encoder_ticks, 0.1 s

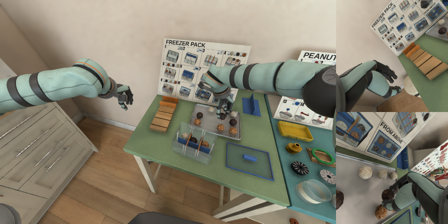R joints 109 27 -115 61 -110 103 -111, 580 -140 53, -36 1 -93, 50 -84 -20, 15, tips 13 20 105, 13 58 105, 5 37 56. L joints 68 83 -49 128 90 -90 93, 478 250 153, 0 0 -100, -100 -1 0, 18, tips 12 -24 105, 20 -55 105, 5 -54 105. Torso joints 230. Base. Camera 152 18 495, 67 15 -73, 19 -98 -3
3286,2359,743,2739,795,3219,788,15,13,20,105,13,58,105,5,37,56,2821,2988,1485,3509,3069,1021,3105,18,12,-24,105,20,-55,105,5,-54,105,230,0,0,2048

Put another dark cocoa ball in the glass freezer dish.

3342,2382,754,2824,813,3267,830,0,14,26,103,13,53,104,5,37,56,2820,2988,1485,3509,3068,1021,3105,18,12,-24,105,20,-55,106,5,-54,105,230,0,0,2048
